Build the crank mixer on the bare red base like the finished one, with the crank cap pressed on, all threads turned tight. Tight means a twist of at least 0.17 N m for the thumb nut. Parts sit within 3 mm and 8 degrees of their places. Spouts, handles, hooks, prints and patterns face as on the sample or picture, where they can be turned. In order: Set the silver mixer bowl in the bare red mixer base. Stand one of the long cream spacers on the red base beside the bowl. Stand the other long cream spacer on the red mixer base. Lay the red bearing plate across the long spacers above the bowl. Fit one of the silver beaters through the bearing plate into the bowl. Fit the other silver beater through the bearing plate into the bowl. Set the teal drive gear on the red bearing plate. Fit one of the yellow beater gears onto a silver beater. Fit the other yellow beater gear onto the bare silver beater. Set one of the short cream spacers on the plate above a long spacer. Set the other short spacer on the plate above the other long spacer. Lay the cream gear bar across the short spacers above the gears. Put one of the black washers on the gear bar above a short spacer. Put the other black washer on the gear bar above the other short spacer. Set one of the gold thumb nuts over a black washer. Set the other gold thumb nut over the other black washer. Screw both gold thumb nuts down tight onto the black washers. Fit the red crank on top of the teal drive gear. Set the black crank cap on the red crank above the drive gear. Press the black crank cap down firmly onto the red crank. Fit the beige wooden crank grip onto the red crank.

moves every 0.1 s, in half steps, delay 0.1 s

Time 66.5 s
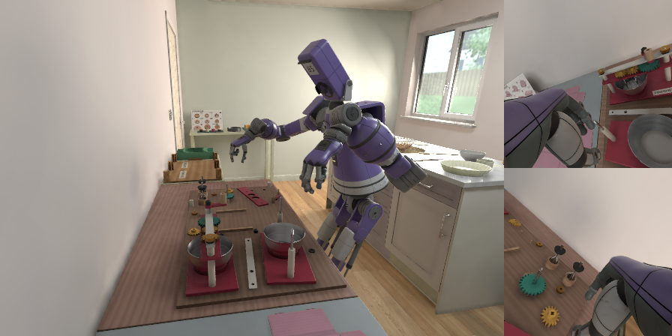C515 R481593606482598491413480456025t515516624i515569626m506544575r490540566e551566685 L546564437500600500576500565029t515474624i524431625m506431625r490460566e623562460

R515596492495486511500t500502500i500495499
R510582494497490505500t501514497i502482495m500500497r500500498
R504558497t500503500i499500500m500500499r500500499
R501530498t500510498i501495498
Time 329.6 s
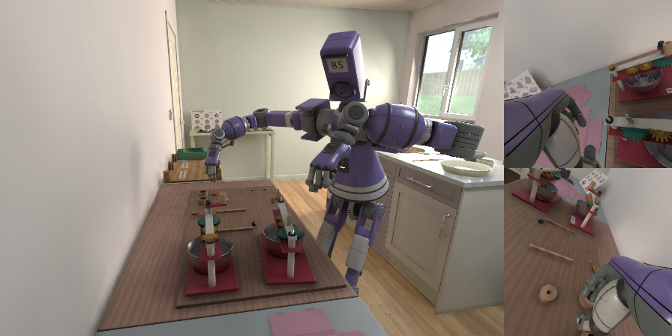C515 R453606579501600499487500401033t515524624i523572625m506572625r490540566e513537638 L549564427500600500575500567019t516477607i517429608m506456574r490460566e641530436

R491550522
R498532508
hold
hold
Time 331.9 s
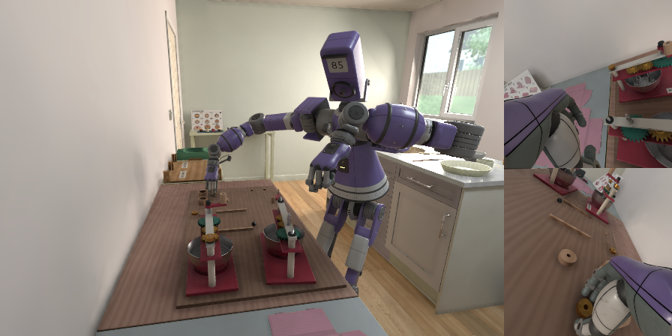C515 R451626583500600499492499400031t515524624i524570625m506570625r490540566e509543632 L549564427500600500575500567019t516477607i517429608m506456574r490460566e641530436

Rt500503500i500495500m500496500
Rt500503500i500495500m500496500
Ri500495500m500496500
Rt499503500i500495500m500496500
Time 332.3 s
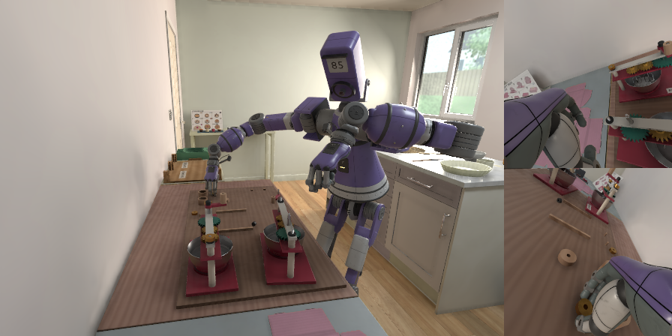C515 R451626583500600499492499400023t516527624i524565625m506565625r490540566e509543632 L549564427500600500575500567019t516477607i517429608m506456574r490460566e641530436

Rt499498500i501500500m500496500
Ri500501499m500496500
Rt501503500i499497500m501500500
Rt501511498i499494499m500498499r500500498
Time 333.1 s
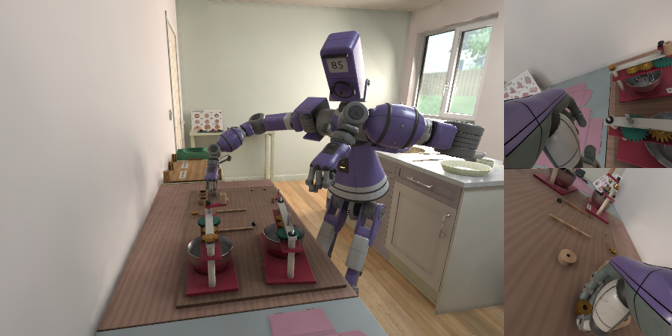C515 R451626583500600499492499400019t515528624i524563626m506561625r490540563e509543632 L549564427500600500575500567019t516477607i517429608m506456574r490460566e641530436

Rr500500497
Rt502514496i499491497r500500497
R500488500t502515496m499494497r500501497
R500464500i498491497r500501497
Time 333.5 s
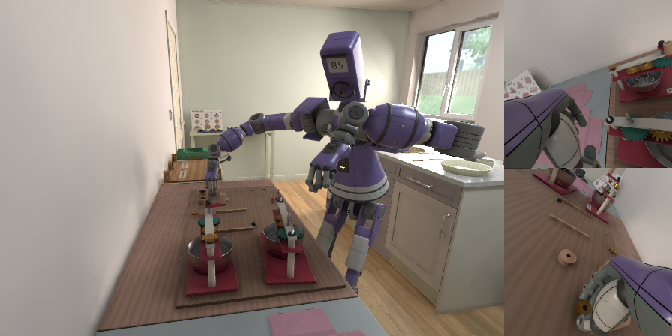C515 R451625583500600499492499400018t514528624i524562626m506561625r490541559e510542633 L549564427500600500575500567019t516477607i517429608m506456574r490460566e641530436

R500442500500506500500
R501432503500514500500t502516496r500501498
R504434506500524500500i498490497
R505438509500532500500r500501499
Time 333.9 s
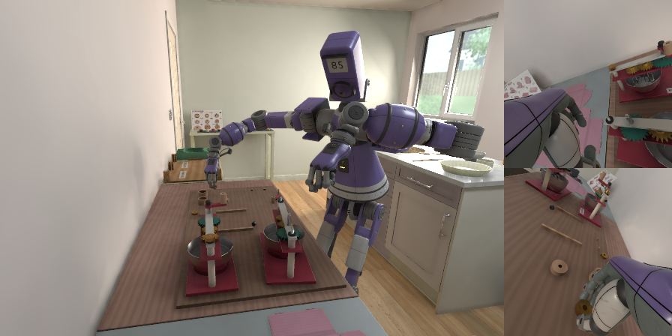C515 R452613584500600499483499401018t514528624i524562626m506560624r490542556e514537638 L549564427500600500575500567019t516477607i517429608m506456574r490460566e641530436

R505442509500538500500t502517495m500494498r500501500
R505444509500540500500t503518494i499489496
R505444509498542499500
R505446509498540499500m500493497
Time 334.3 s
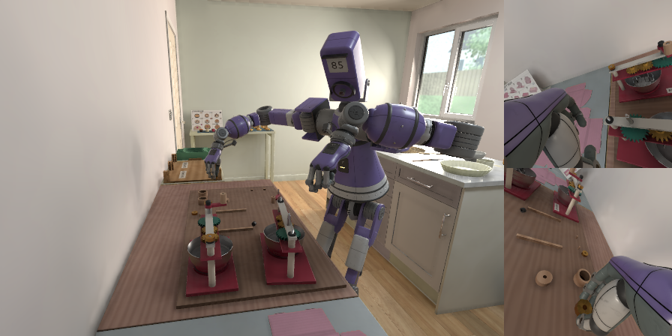C515 R453601586499600500457499410017t515529624i524562626m506561625r490543556e521532646 L549564427500600500575500567019t516477607i517429608m506456574r490460566e641530436

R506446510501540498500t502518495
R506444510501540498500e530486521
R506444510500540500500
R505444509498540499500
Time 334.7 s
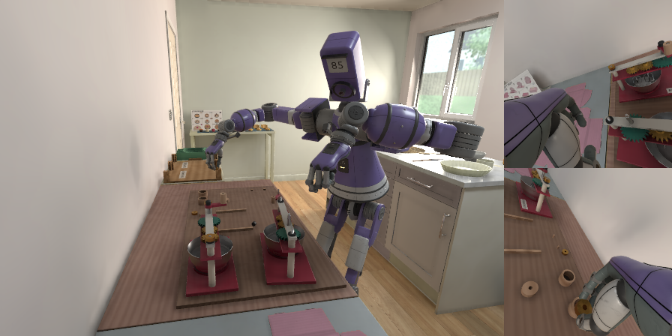C515 R454591588500600500436500423017t514529624i525562626m506560625r490543556e526528649 L549564427500600500575500567019t516477607i517429608m506456574r490460566e641530436

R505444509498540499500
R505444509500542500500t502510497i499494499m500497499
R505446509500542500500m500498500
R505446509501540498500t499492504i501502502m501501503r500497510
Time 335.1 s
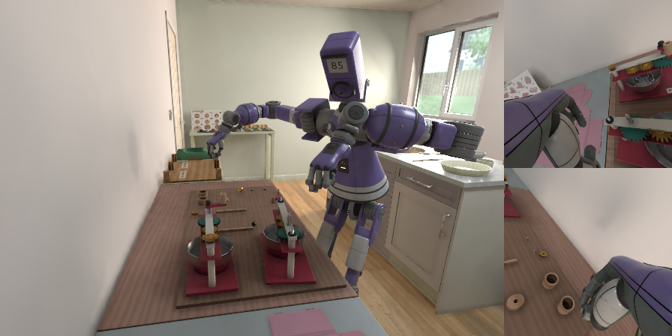C515 R454579590499600500417499445000t516544620i523553623m506553622r490543556e531525652 L549564427500600500575500567019t516477607i517429608m506456574r490460566e641530436

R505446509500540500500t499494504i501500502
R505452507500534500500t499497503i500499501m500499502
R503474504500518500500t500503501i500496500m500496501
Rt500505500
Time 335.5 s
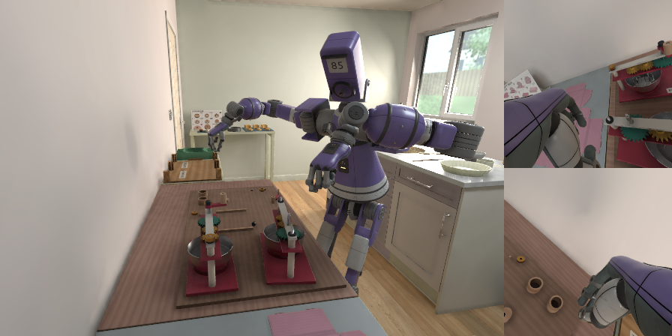C515 R456569591499600500405499468000t515539624i524552625m506553625r490540566e532523653 L549564427500600500575500567019t516477607i517429608m506456574r490460566e641530436

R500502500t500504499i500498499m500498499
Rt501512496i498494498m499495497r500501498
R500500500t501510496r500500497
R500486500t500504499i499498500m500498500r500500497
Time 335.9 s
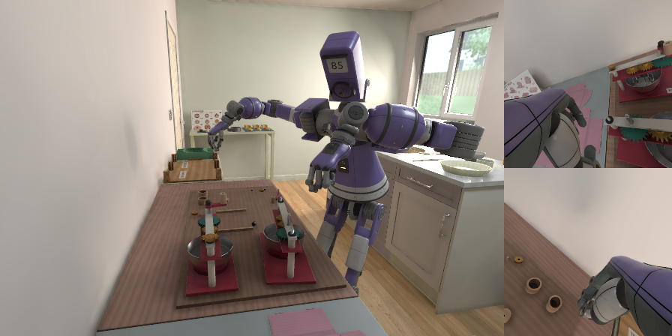C515 R456569591500600500405500468000t515543624i523550625m506551625r490541565e532523653 L549564427500600500575500567019t516477607i517429608m506456574r490460566e641530436

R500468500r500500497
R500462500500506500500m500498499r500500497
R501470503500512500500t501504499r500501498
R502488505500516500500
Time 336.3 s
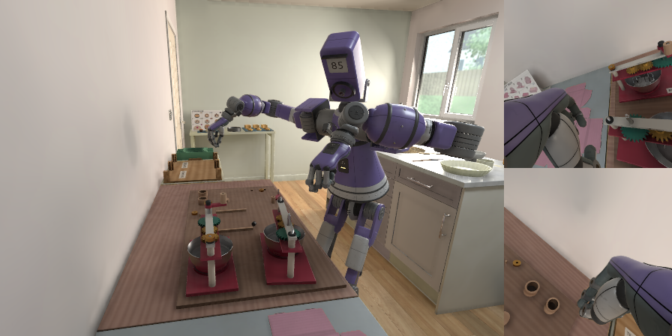C515 R456563591500600500405500470000t515542624i523551626m506551625r490540561e532523653 L549564427500600500575500567019t516477607i517429608m506456574r490460566e641530436

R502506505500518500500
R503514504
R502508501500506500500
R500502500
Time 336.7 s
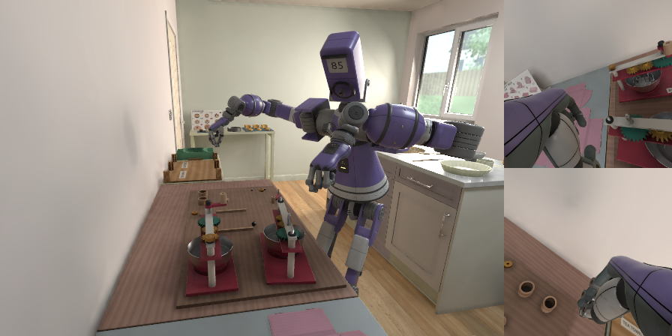C515 R456564592500600500402500480000t515542624i523551626m506551625r490541560e532523652 L549564427500600500575500567019t516477607i517429608m506456574r490460566e641530436

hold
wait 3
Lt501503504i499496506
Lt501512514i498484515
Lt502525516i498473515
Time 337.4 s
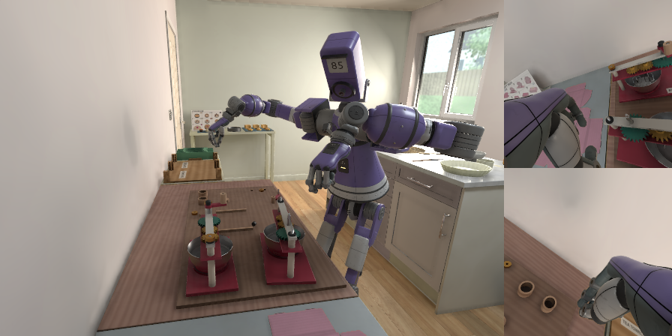C515 R456564592500600500402500480000t515542624i523551626m506551625r490541560e532523652 L549564427500600500575500567027t517481613i515422617m506456574r490460566e641530436

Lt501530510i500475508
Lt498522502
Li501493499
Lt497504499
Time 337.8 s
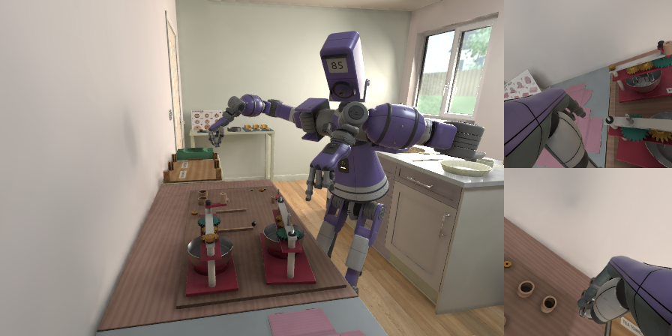C515 R456564592500600500402500480000t515542624i523551626m506551625r490541560e532523652 L549564427500600500575500567069t517510623i515397625m506456574r490460566e641530436

hold
hold
B499500495
B497499485
B495498473
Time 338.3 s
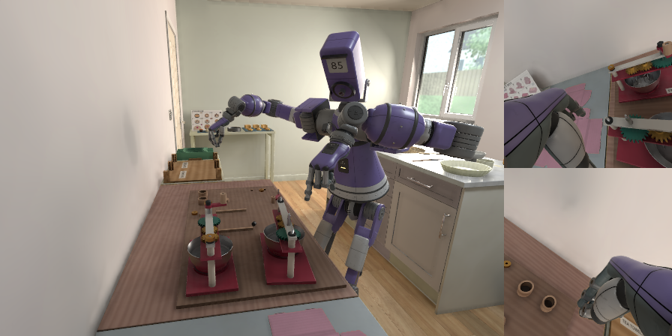C515 R457564595500600500402500482000t515542624i523551626m506551625r490541560e533523654 L547564428500600500576500565072t515512623i515396624m506456574r490460566e640530436

B493497461
B491497450
B489496441
B488496434
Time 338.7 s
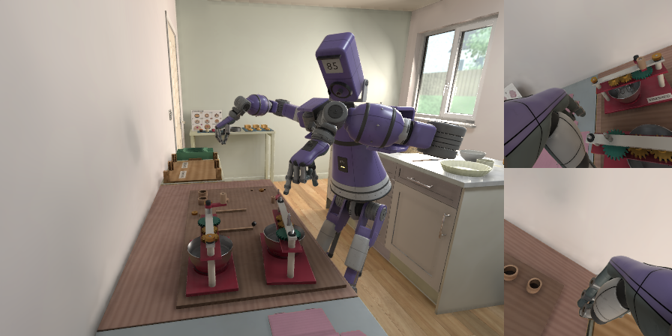C515 R463564615500600500400500493000t515542624i523551626m506551625r490541560e544523663 L534564439500600500582500557072t515512623i515396624m506456574r490460566e630530436

B487495427
B485495421
B485495419
B485495418
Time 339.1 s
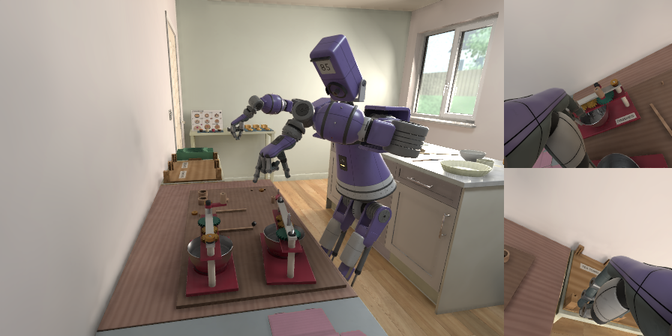C515 R485564655500600500401500517000t515542624i523551626m506551625r490541560e578523683 L512564467500600500594500535072t515512623i515396624m506456574r490460566e601530442

B485495418
B485495418
B486496422
B487496429
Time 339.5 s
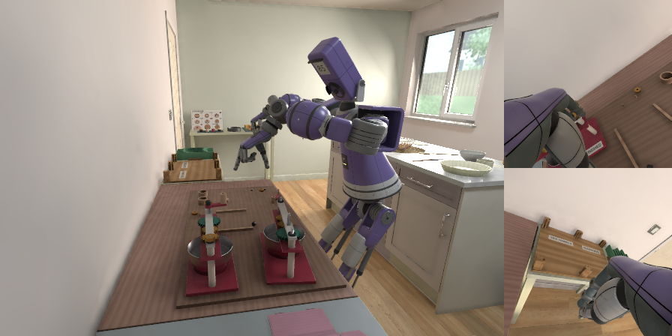C515 R514564686499600500408500539000t515542624i523551626m506551625r490541560e611523693 L498564498500600500599500513072t515512623i515396624m506456574r490460566e579530452

B488496435
B490496445
B492497455
B493498465
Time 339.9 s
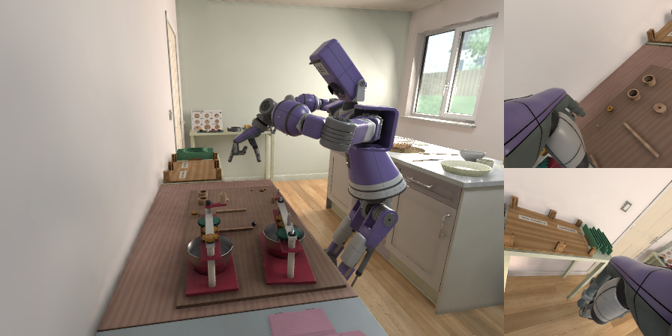C515 R539564704499600500416500554000t515542624i523551626m506551625r490541560e636523695 L492564521500600500600500496072t515512623i515396624m506456574r490460566e564530463

B495499477
B498499489
hold
hold
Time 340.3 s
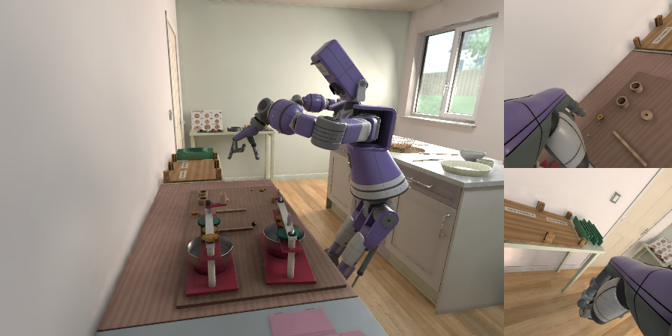C515 R547564708500600500418499557000t515542624i523551626m506551625r490541560e642523695 L491564527500600500600500492072t515512623i515396624m506456574r490460566e561530466

hold
hold
hold
hold
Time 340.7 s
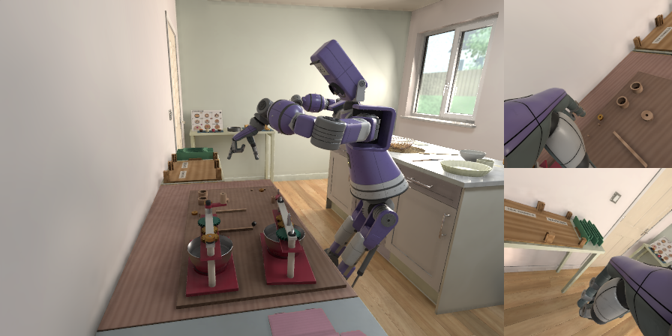C515 R546564708500600500418500557000t515542624i523551626m506551625r490541560e642523695 L491564527500600500600500492072t515512623i515396624m506456574r490460566e561530466

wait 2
L508514524494506504500t500490502i499504501
L517530551486514506500t500484502i499510501
L526548579479522510500t500484501i500512501
L528556592476526513500t500488500i500509500
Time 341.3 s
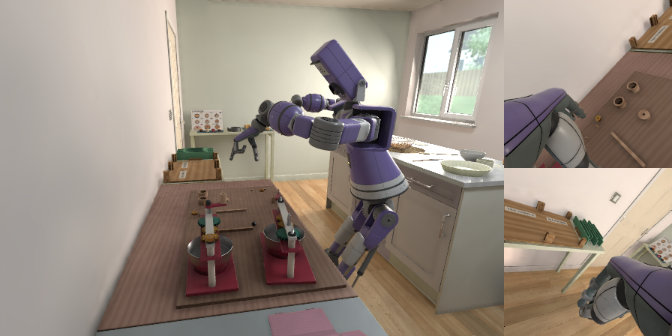C515 R546564708500600500418500557000t515542624i523551626m506551625r490541560e642523695 L493568534497600494599502486055t515500625i515405626m506456574r490460566e557532470

L532560598473528514500t500489500i500509500e450516560
L534562599473528514500t500487500i500510500e448514570
L534562599473528514500t500489500i500509500
L534562599473528514500t500497500i500509500
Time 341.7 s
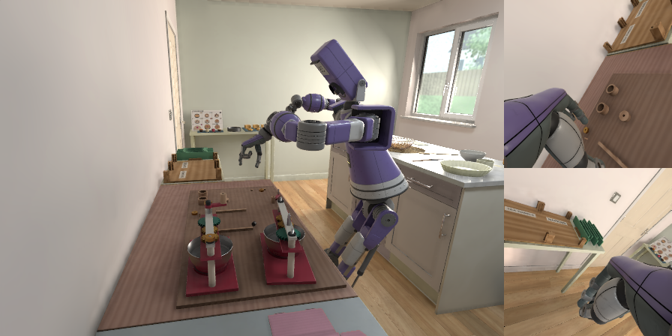C515 R546564708500600500418500557000t515542624i523551626m506551625r490541560e642523695 L499580553485596477594507466033t515485625i515417626m506456574r490460566e546535484

L533560601473530514500t500498500i500504500
L532562598475530514500t500498500i500505500e462524600
L533562596475528514500i501507499e469524605
L535562597473528514500t501486497i502518496m500500498r500500498e477526611
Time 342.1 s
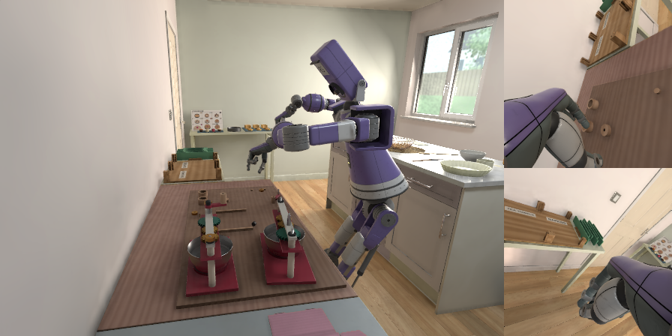C515 R546564708500600500418500557000t515542624i523551626m506551625r490541560e642523695 L504591570471589466585507448027t515482625i515423626m506456574r490460566e540539499

L534562595473528514500t500499500i500500499m500500501r500501500e485530613
L533562596473528514500i499494501r500500501e495532614
L529562586476526513500r500500501e503532602
L526560575479524512500e511530590
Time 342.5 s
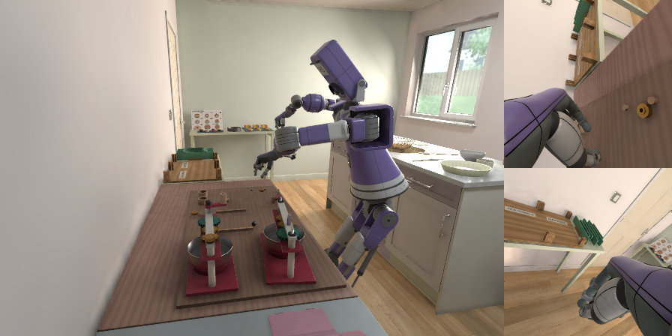C515 R546564708500600500418500557000t515542624i523551626m506551625r490541560e642523695 L511605592454577456571503430022t515478624i515427625m507456574r490460566e536547528

L518564549488516507500e513534560
L508552524e510530529
L502532505
hold
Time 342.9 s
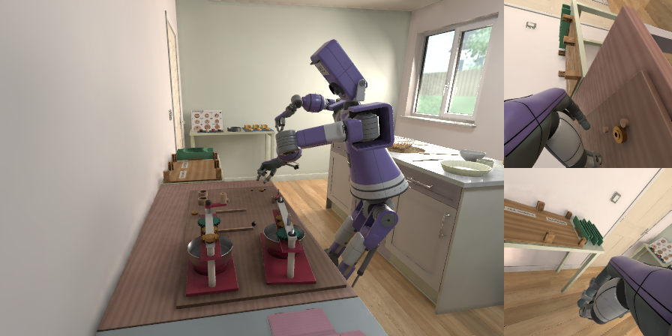C515 R546564708500600500418500557000t515542624i523551626m506551625r490541560e642523695 L514616601446571454565500424024t515480625i515426626m507456575r490460566e538553536

hold
hold
L500518500
L501534498499500502500
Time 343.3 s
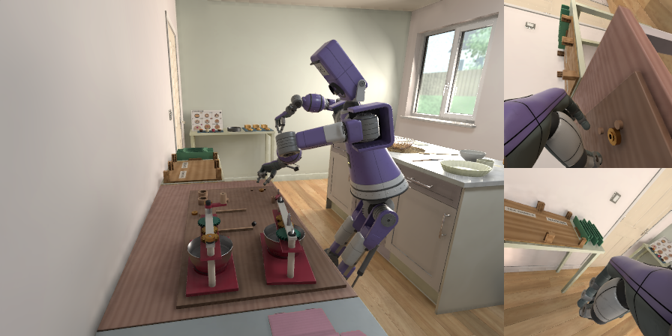C515 R546564708500600500418500557000t515542624i523551626m506551625r490541560e642523695 L513617601446571455565500424024t515480625i515426626m507456575r490460566e539553536

L503538499
L502532501
L502528501
L500526500
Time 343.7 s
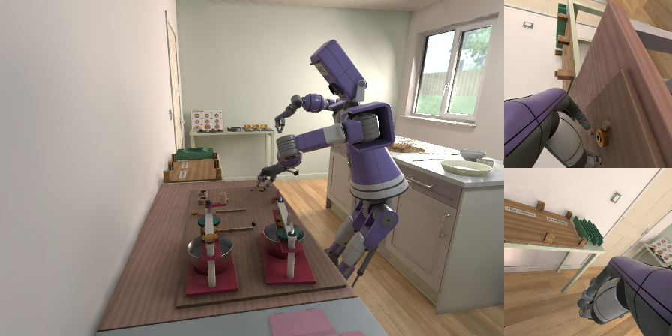C515 R546564708500600500418500557000t515542624i523551626m506551625r490541560e642523695 L514623601446570454565500424024t515480625i515426626m507456575r490460566e540557537

hold
L500506500
hold
Lt501494500i500506500
hold
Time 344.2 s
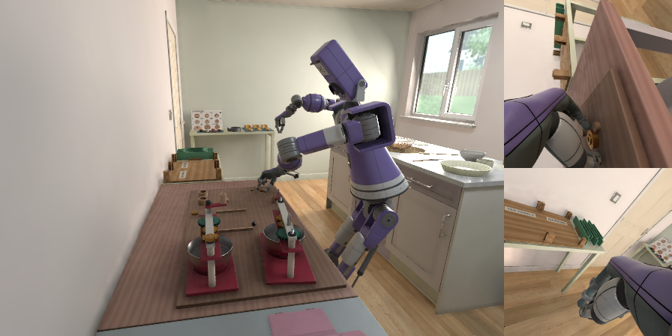C515 R546564708500600500418500557000t515542624i523551626m506551625r490541560e642523695 L514627601446570454565500424024t514480625i515426626m507456575r490460566e541559537

Lt501494500i500506500
Lt501494500i500507500
Li501507500
Lt501494500i501508500
